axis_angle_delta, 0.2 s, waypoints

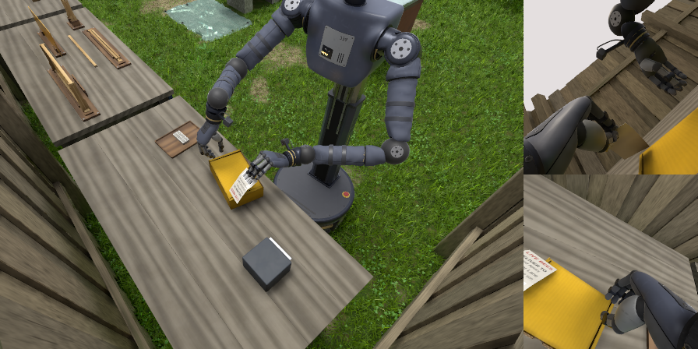R 620 -150 136, -22 19 -96, 91 -31 -27, 22, tips 15 28 124, 21 65 126, 4 65 126, -13 66 121, -27 68 109. L 615 26 155, 84 -27 -47, -40 29 -87, 0, tips 15 -40 124, 20 -51 126, 4 -52 125, -12 -49 120, -28 -49 109. Base. Camera 1095 489 1005, -46 -40 -79, -66 75 1

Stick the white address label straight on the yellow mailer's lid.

right position: 0.0 0.0 -0.1; gripper: 2.2; thumb: 0.0 -0.1 0.0; middle: 0.0 0.0 0.0; ring: 0.0 0.0 0.0; little: 0.0 0.0 0.0
left position: -1.6 -5.3 -0.1; rotation: 0.37 -0.41 -0.83 3.6; thumb: 0.2 -1.2 -0.4; index: 0.0 0.8 -0.3; middle: 0.0 0.4 -0.2; ring: 0.0 0.0 0.0; little: 0.0 0.0 0.0
base: 0.0 0.0 0.0
